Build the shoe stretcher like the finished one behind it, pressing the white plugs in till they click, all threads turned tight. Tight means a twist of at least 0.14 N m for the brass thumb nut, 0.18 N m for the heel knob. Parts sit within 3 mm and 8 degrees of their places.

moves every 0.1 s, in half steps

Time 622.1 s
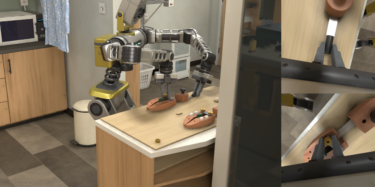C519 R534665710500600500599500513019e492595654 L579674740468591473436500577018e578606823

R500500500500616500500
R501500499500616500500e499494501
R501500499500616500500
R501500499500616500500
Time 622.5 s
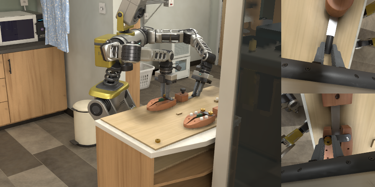C519 R534665710500600500567500426019e491594654 L579674740468591473436500577018e578607823

R501500499500616500500e500496500
R501500499500616500500
R501500499500616500500
R501500499500616500500e500492503
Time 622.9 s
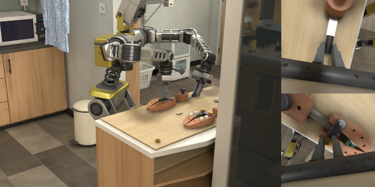C519 R534665710500600500488500401019e491594654 L579674740468591473436500576018e578606823

R501500499500616500500
R500500500499618501500
R500500500499618501500
R500500500500618500500e500494500
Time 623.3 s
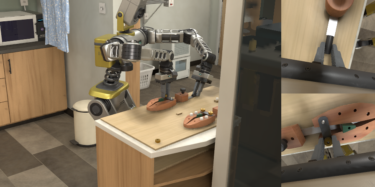C519 R534665710500600500417500444020e492593655 L579674740468591473436500577018e578607823

R500500500500618500500
R500500500500618500500
R501500501500610500500e501496501
R501500501501570499500
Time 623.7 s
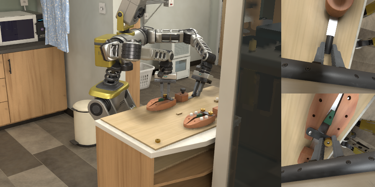C519 R534665710500600500403500524020e492592655 L579674740468591473436500577018e578607822

R503500500
R503500500500506500500
hold
hold
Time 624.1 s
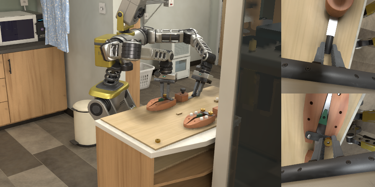C519 R534665710500600500407500536020e492592655 L579674740468591473436500577018e578607823

R503500500500500500520
hold
hold
hold
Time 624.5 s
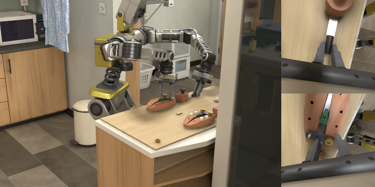C519 R534665710500600500407500536040e492592655 L579674740468591473436500577018e578606823

R499494499500498500500
R499466490500492500500
R497440475500484500500
R492446439500462500500
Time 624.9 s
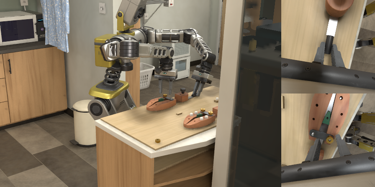C519 R534660709500600500405500532040e488590654 L579674740468591473436500577018e578606823

R488468404500440500500
R485488384500428500500e405524474
R484498380500424500500e411526482
R486500380500424500500e422528488
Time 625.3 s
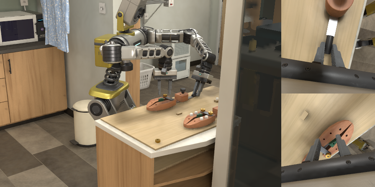C519 R531654685500600501402500482040e469594649 L579674740468591473436500577018e578607823

R486500380499424501500e439526493
R484502380497424500500e446522498
R484502380499424499500
R486500380499422499500
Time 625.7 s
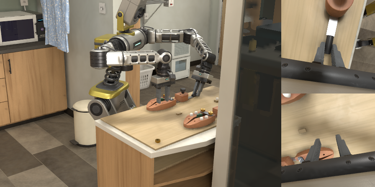C519 R528654659500600501426501432040e456599648 L579674740467591473436500577018e578607823

R486500380497422500500
R485500381497424500500
R485500381500424500500
R486500380500422500500
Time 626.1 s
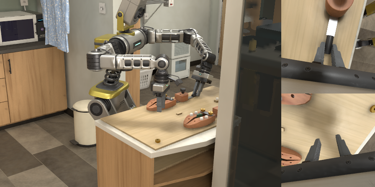C519 R524654633500600501474501403040e454601648 L579674740467591473436500577018e578607823

R488502381497422500500
R488502381497424500500e538488498
R488508384499426499500e549488498
R492532402499436499500
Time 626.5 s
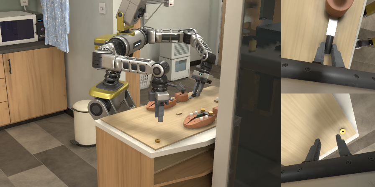C519 R521655611500600501522501403040e461600648 L579674740468591473436500577018e578607823

R494558427497452500500
R498564459497472500500
R501556484
R503532497
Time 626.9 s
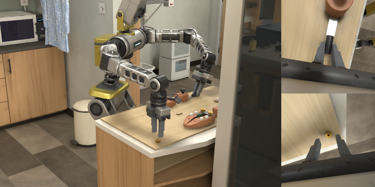C519 R520667598500600500550500413040e469604648 L579674740468591473436500577018e578606823

hold
R503500500500498500500
hold
R501502501500500500500
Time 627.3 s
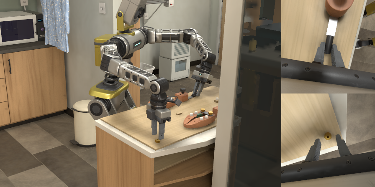C519 R520669597500600500551500414040e469604648 L579674740468591473436500577018e578606823

hold
R500500500
R500502500
R500514500
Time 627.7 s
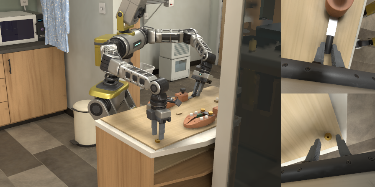C519 R520669598500600500551500414040e469604648 L579674740468591473436500577018e578606823

R500526500
R500530500
R500526500
R500514500
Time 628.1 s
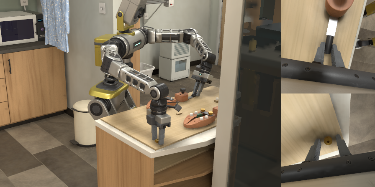C519 R520675598500600500551500414040e470606648 L579674740468591473436500577018e578606823

hold
R500500500
hold
R499500499500500500460
hold
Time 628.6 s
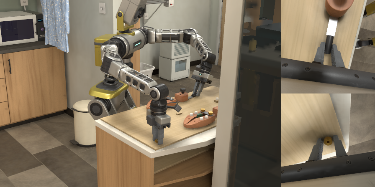C519 R520675598500600500551500414028e470606648 L579674740468591473436500577018e578606823

R500500500
hold
R500494500
R500464500
R501430507500494500500
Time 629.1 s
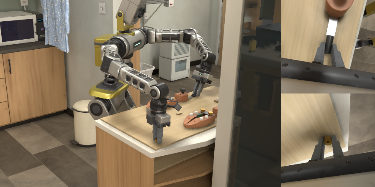C519 R520674598500600500551500414020e469605648 L579674740468591473436500577018e578606823

R509418537500472500500
R515428568500448500500
R521458596500426500500
R523486613501410501500
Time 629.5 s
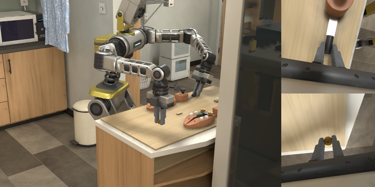C519 R522658608500600499572499430020e461601647 L579674740467591473436500577018e578607823

R524500621501404501500e473500502
R525502623503404500500e484496502
R525502623503404500500e500498500
R528502623501404501500e511494500
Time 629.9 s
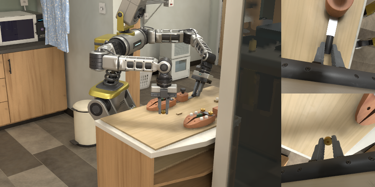C519 R528657637500600499600500503020e457601648 L579674740467591473436500577018e578607823

R528502623501404501500e523488500
R526500621503404500500
R525502623503406500500
R525502623501406501500
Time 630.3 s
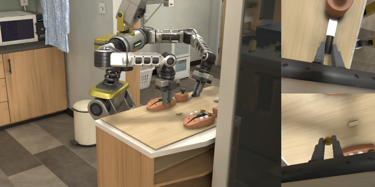C519 R534657663500600500574500568020e463599648 L579674740467591473436500577018e578607823

R526500621500406500500
R525500620503406500500
R523502613503410500500e578480518
R522506603500418500500
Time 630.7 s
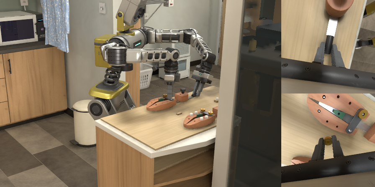C519 R539658689500600500513500599020e479595650 L579674740468591473436500577018e578607823

R516512580500438500500
R510518555503458500500
R504512527503478500500
hold
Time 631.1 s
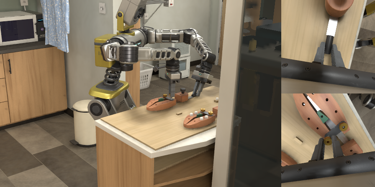C519 R542660701500600500478500597020e489595653 L579674740468591473436500577018e578607823

R500500500
hold
R501500499499498499500
R501504499499480499500
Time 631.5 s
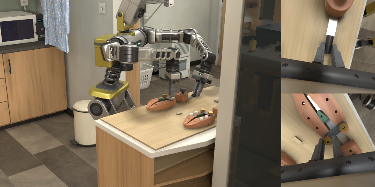C519 R542661701500600500475500597020e489595653 L579674740468591473436500577018e578607823

R500506500500460500500
R500508500500458500500
R500508500500466500500
R500508500500480500500
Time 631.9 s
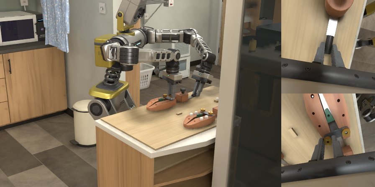C519 R542662702500600500450500586020e489596653 L579674740468591473436500577018e578607823

R500508500500492500500
R500510500
R500510500e501494501
R500508500e500494500
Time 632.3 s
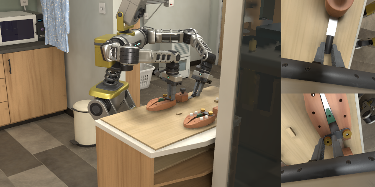C519 R542664702500600500448500585020e489597653 L578674740467591473436500577018e578607823

hold
hold
R500500500500550500500
R500500500500600500500
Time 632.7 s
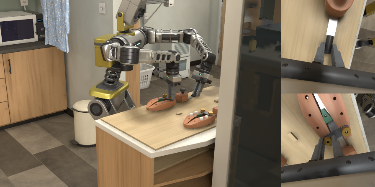C519 R542664702500600500461500592020e490596653 L578674740467591473436500577018e578607822

R500500500500618500500
R500500500500618500500e503496503
R500500500500620500500
R500500500500620500500e503494503
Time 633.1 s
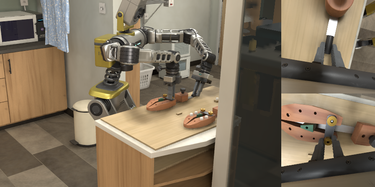C519 R542664701500600500555500583020e490596653 L578674740467591473436500577018e578607823

R500500500500620500500
R500500500500620500500e503494503
R500500500500620500500
R500500500500620500500e500490503
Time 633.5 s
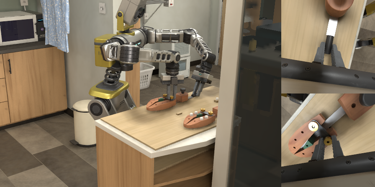C519 R542664701500600500600500509020e490595653 L578674740467591473436500577018e578606822

R500500500500620500500
R501500501500622500500
R501500501500622500500
R501500501500620500500e500492500
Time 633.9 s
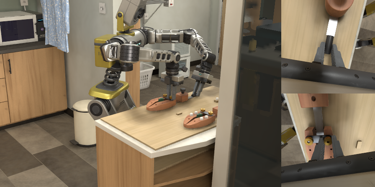C519 R542664701500600500569500428020e490594654 L579674740467591473436500577018e578607823

R500500500500620500500
R500500500500620500500
R500500500500620500500
R500500500500620500500e500490503
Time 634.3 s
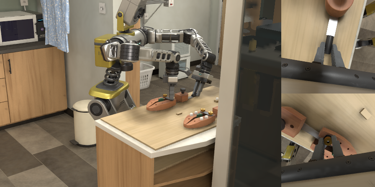C519 R542664702500600500488500401020e490593654 L579674740467591473436500577018e578607823

R500500500500620500500
R501500499500620500500
R501500499500620500500
R501500499500620500500e503494503
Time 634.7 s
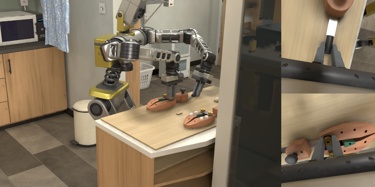C519 R542665702500600500422500438020e490592654 L579674740468591473436500577018e578607823

R500500500500620500500
R500500500500622500500e499488501
R500500500500622500500
R500500500500612500500
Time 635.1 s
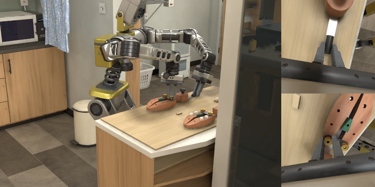C519 R542665702500600500406500533020e490590655 L579674740468591473436500577018e578607823

R500500500500570500500
R499500499500526500500
hold
hold
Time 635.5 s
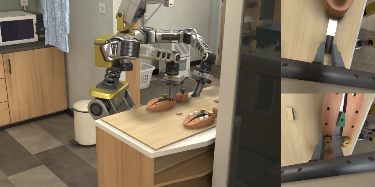C519 R542665702500600500414500552020e490590655 L579674740468591473436500577018e578607823

R500500500500454500510
R500500500500408500508e500502500
R500500500500388500500
R500500500500388500500
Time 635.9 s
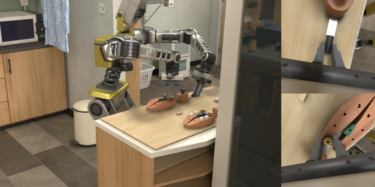C519 R542665702500600500401500490028e490591655 L579674740468591473436500577018e578607823

R500500500500388500500e501506499
R500500500500388500500
R500500500500386500500
R500502500500386500500e499502499
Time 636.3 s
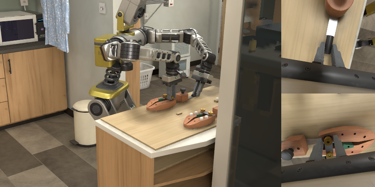C519 R542665702500600500441500419028e490592654 L579674740468591473436500577018e578607822

R500500500500388500500
R500500500500388500500
R501500499501388499500
R500500500501388499500e500504500
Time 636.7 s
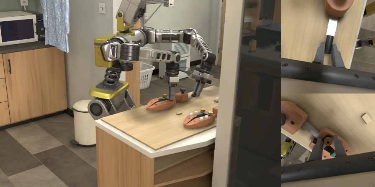C519 R542665701500600500520500402028e490594654 L579674740467591473436500577018e578607823

R500500500500388500500
R500500500500386500500
R500500500500388500500e500502500
R500500500500388500500
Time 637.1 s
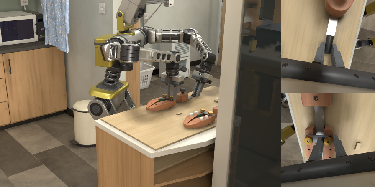C519 R542665701500600500586500449028e490594654 L579674740467591473436500577018e578607823

R500500500500388500500
R500500500500388500500
R500500500500388500500e500500500
R500500500500386500500
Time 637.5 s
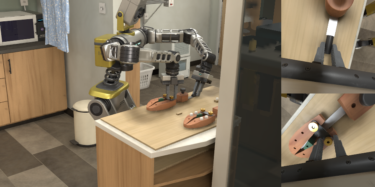C519 R542665701500600500598500519028e490595654 L579674740467591473436500577018e578607823

R500500500500386500500
R500500500500388500500
R500500500500388500500e501502501
R500500500500388500500
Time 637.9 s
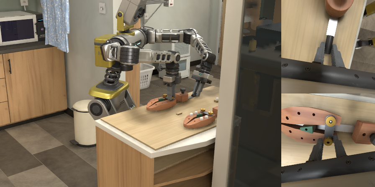C519 R542665702500600500542500591028e490596653 L579674740467591473436500577018e578607823

R500500500500388500500
R500500500500388500500e500500500
R500500500500388500500
R500500500500394500500
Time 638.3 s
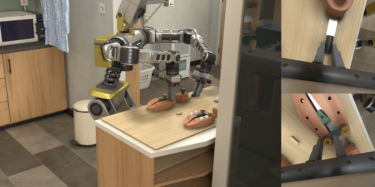C519 R542665702500600500461500592028e489596653 L579674740467591473436500577018e578607823

R501500499500434500500
R501500499500476500500
R500500500
hold
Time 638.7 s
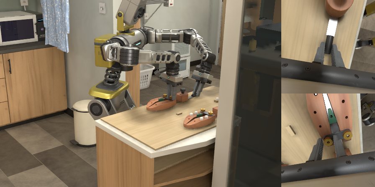C519 R542665701500600500444500583028e489597653 L579674740467591473436500577018e578607823

R500500500500508500472
R501500501500546500500e501492501
R501500501500588500500
R500500500500608500500
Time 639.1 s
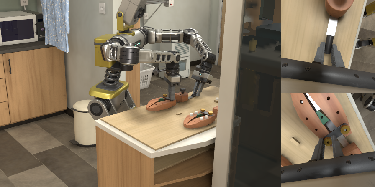C519 R542665701500600500484500599020e490596653 L579674740468591473436500577018e578607823

R500500500500614500500
R500500500500614500500e503496503
R500500500500612500500
R500500500500612500500e503494503
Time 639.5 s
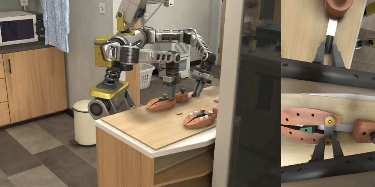C519 R542665701500600500554500584020e490596653 L579674740468591473436500577018e578607823

R500500500500614500500
R500500500500614500500
R500500500500612500500e503496503
R500500500500612500500
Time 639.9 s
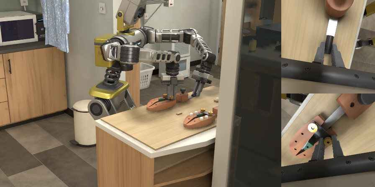C519 R542665702500600500599500516020e490595654 L579674740468591473436500577018e578606823

R500500500500612500500e499490501
R500500500500612500500
R500500500500612500500
R500500500500614500500
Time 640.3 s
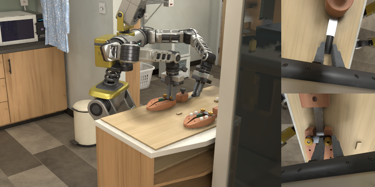C519 R542665702500600500571500430020e490594654 L579674740468591473436500577018e578607823

R500500500500614500500e501494501
R500500500500612500500
R500500500500612500500
R500500500500612500500e497490500
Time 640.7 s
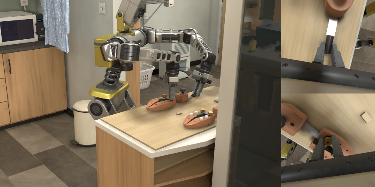C519 R542665701500600500496500400020e490594654 L579674740468591473436500577018e578607823

R500500500500612500500
R500500500500612500500
R500500500500614500500
R500500500500614500500e503494503
